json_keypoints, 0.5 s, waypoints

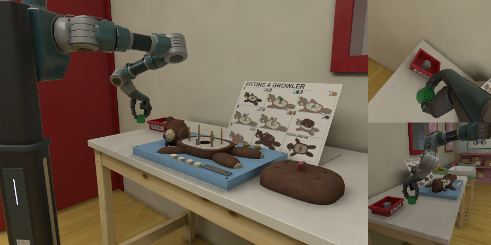R 467 -221 68, -1 -1 -100, 71 -70 0, 37, tips 15 20 124, 24 71 125, 6 72 125, -10 40 58, -21 40 53. Base. Camera -864 -623 308, 97 13 -20, 13 -99 -2
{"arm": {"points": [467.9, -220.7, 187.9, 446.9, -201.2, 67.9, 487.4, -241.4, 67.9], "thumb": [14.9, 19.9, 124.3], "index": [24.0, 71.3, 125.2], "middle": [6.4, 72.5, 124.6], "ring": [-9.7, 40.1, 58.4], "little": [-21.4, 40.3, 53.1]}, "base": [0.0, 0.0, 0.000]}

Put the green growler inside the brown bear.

{"arm": {"points": [468.2, -308.3, 255.0, 458.5, -290.2, 134.9, 476.3, -328.4, 135.1], "thumb": [15.9, 34.0, 121.8], "index": [22.9, 62.7, 123.3], "middle": [6.3, 65.8, 122.7], "ring": [-9.8, 40.9, 56.7], "little": [-21.2, 40.9, 52.2]}, "base": [-0.2, -0.1, 0.000]}
